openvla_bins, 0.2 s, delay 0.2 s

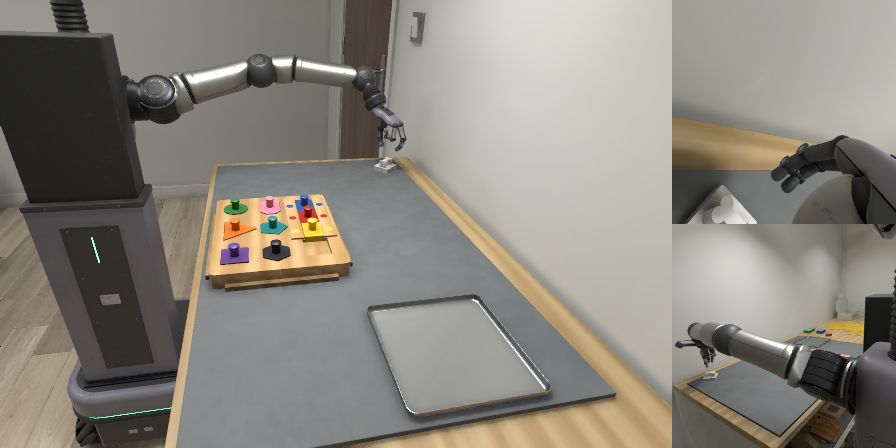R 161 -235 1189, -3 87 48, 81 30 -50, 41, tips 13 12 104, 20 66 105, 5 66 105, -9 34 55. Base. Camera 1250, 3 -88 -48

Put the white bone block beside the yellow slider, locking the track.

126 133 132 128 128 128 101 128 133 128 128 123 128 128 122 128 128 128 128 128 128 128
